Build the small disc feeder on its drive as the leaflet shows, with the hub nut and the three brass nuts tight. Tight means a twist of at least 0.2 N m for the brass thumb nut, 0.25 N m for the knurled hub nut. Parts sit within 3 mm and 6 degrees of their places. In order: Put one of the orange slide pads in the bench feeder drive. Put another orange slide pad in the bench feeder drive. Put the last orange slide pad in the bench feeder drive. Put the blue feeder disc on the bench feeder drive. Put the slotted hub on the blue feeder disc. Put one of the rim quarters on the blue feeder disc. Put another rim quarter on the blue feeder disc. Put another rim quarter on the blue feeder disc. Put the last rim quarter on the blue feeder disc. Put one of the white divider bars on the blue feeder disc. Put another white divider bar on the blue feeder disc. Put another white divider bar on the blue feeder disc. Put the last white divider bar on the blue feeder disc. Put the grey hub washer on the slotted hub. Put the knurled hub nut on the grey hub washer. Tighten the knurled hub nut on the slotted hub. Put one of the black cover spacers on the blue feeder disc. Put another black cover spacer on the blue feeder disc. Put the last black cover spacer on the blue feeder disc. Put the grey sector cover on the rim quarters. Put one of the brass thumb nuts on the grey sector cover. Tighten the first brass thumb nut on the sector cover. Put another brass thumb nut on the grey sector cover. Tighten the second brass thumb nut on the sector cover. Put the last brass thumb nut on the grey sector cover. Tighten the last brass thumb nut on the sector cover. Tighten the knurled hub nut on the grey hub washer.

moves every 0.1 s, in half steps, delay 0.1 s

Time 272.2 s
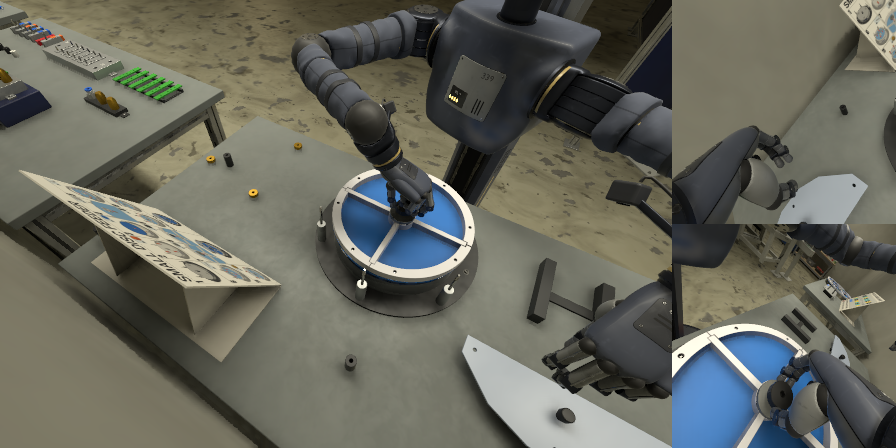C553 R540628359500600501585501448032t514524624i524571625m506571624r490540560l479539554e485582442 L573601274500600500579500561024t515473625i524434626m506434625r490460566l478461560e664578314

R501500503500582500500r500501498l500501498
R501500503500578500500
R501502503499576502500e505462504
R501502503499576502500r499501499l500501499e503504491
R501502503500584500500e505538474
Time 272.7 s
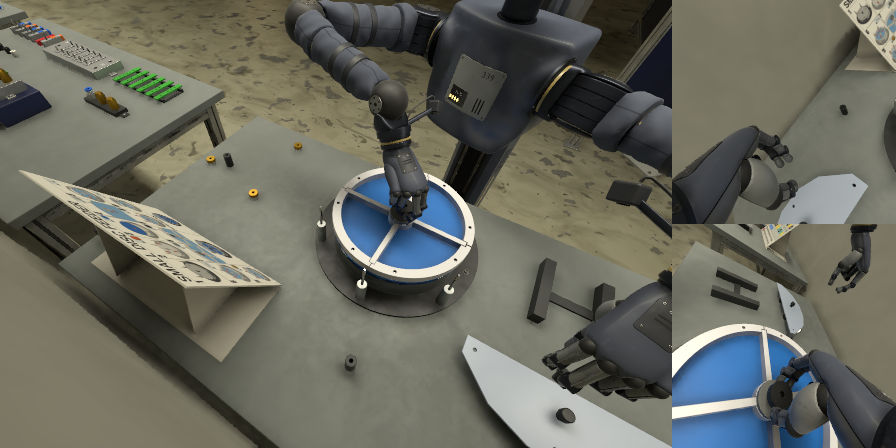C553 R540628359500600500528500404032t514524624i524571626m506571625r490541557l479540552e484571445 L573601274500600500579500561024t515473625i524434626m506434625r490460566l478461560e665578314

R502502501500598500500e517530451
R502502501501606503500i498488497m500490497r500502499l500501499
R502502501501610503500
R503502499501610503500
R503500499501610503500t503519495i498489497m500491497e568484414
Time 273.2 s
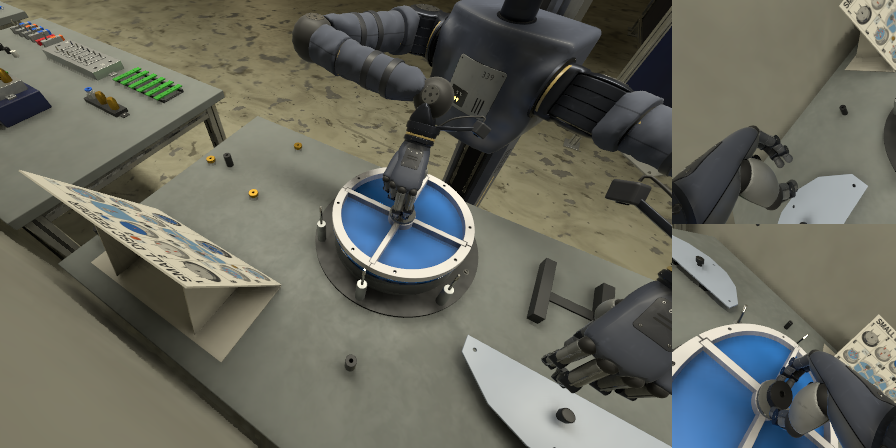C553 R540628359501600500439501421032t515524624i524571626m506570625r490543556l478542551e493574428 L573601274500600500579500561024t515473625i524434626m506434625r490460566l478461560e665578314

R501500498501608503500t502509498i499495499m500496499e569484422
R501500498501608503500t501500500i500501500m500501500e570484431
R502500501501582503500t500499500i500502500m500502500e554482453
R500500500499538502500t501498500i500503500m500503500
Rt501497500i500503500m500503500
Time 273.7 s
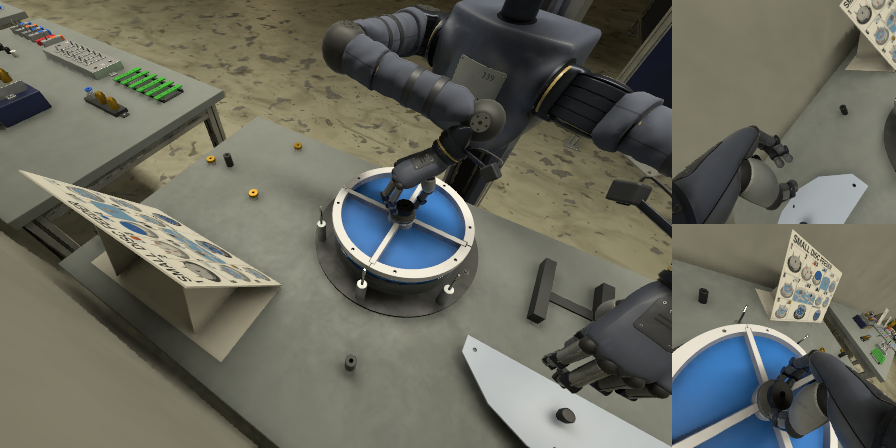C553 R541628359500600500400500495037t514521624i524573625m506573625r490543556l478542551e507570414 L573601274500600500579500561024t515473625i524434626m506434625r490460566l478461560e664578314

Rt501492500i500507500m500507500r500498502l500499501
Rr500499504l501498505
Rr500498507l501497505
R502500501502498501500i500501500l501499505
R500500500500464500500r500500503l500500503
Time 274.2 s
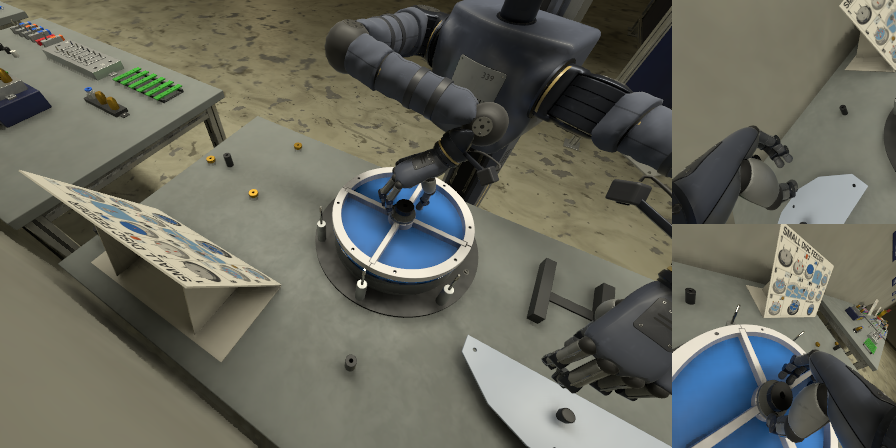C553 R540628359500600500400500495051t515514624i524580625m506580625r490541562l479539556e508570414 L573601274500600500579500561024t515473625i524434626m506434625r490460566l478461560e665578314

R500500500500422500500r500500502l500500503e457482544
R497498503500398500500r500500502
R499498504500392500500
R499500502501392498500r500500502e436504581
R499500502501392498500r500499501
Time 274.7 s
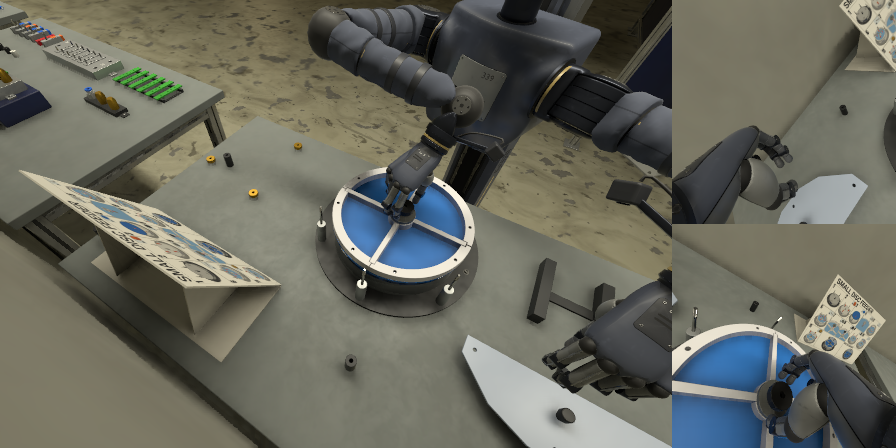C553 R540628359500600501433500426051t515513624i524580625m506580625r490541565l478539559e493568430 L573601274500600500579500561024t515473625i524434626m506434625r490460566l478461560e665578314

R499500502499396497500e449518580
R497500501499402497500e461510569
R497500501499410497500e477504549
R498498499499418497500
R499498497499422497500
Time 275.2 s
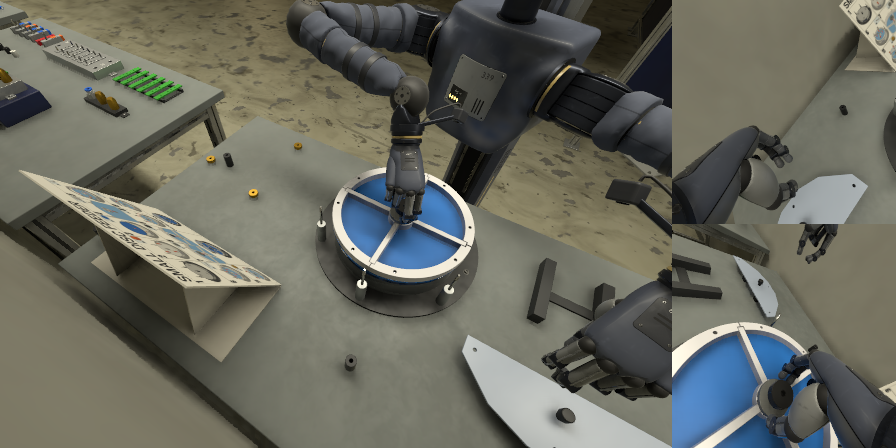C553 R540628359499600501517501402051t515513624i524580625m506580625r490540566l478539559e484571445 L573601274500600500579500561024t515473625i524434626m506434625r490460566l478461560e665578314

R499500497499422497500
R498500499498420499500e498568487
R498500499500418500500
R500502500500410500500
R501500498500402500500
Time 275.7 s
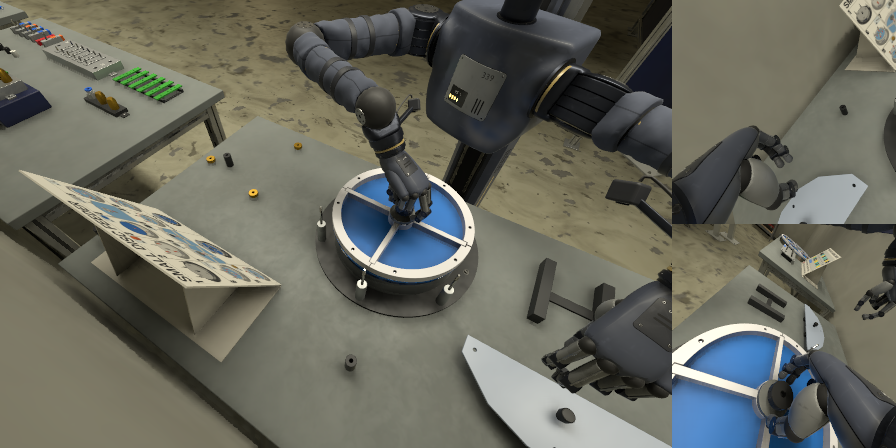C553 R540628359499600500585501447052t515513624i524580625m506580625r490540566l478539559e485586440 L573601274500600500579500561024t515473625i524434626m506434625r490460566l478461560e665578314

R501500498500396500500
R500500500500392500500t500504500i500497500m500497500
R500500500500390500500t500512500i500488500m500489500e561492415
R501500498500396500500t500512500i500488500m500488500e567478417
R501498498501434503500t500503500i499499500m500499500 Le498496499
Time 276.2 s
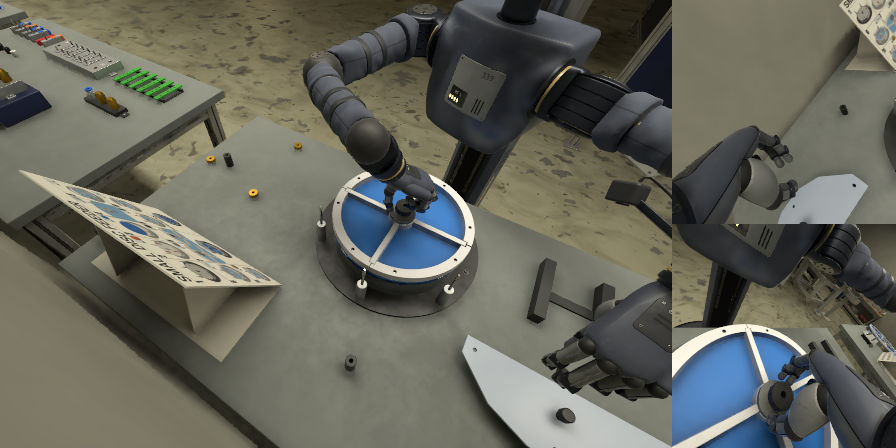C553 R540628359501600499595499533037t515521624i524572626m506573625r490540566l478539559e499588420 L573601274500600500579500561024t515473625i524434626m506434625r490460566l478461560e665577314

R500500500501482503500t500507499i499498499m500498499r500501498l501500499e513486488
R497500501501536503500t499517496i499494498m500495498r500500497l501500497
R497500501499580502500t500521494i499491498m500492497r500500497
R499500504499602502500t502519495m500492497r500500497l501500497
R499500502499608502500t502520495i499489498m500489497r500500497e441492585
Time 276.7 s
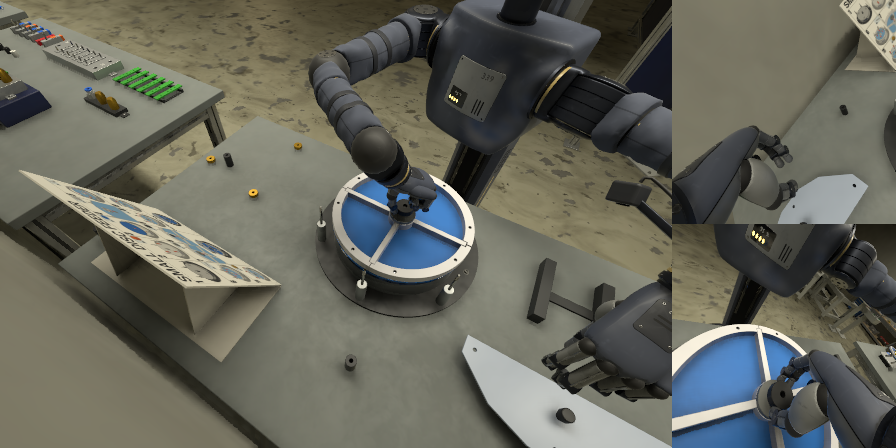C553 R540628358500600500599500513033t515524624i524571625m506572625r490540563l479539556e492588428 L573601274500600500579500561024t515473625i524434626m506434625r490460566l478461560e664578314

R500500500500606500500t503520495r500500497l500500498
R499500502500604500500r500500497l500500498e462460572
R499500502498594499500t504521495l500501498
R499500502497584501500r500501498l500501498
R499500502499578502500
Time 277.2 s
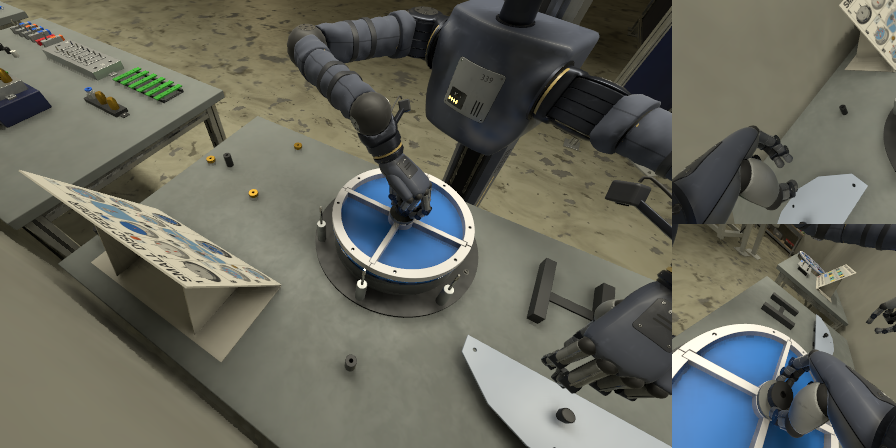C553 R540628359500600500564500423032t515524624i524570625m507571625r490540558l479540553e484578445 L573601274500600500579500561024t515473625i524434626m506434625r490460566l478461560e664579314

R501500503500578500500e504448508
R501500503500578500500r500501499l500501499e505486493
R501502503499580502500e505520479
R500500500501588503500t504519495r499501499l500501499
R500500500501596503500
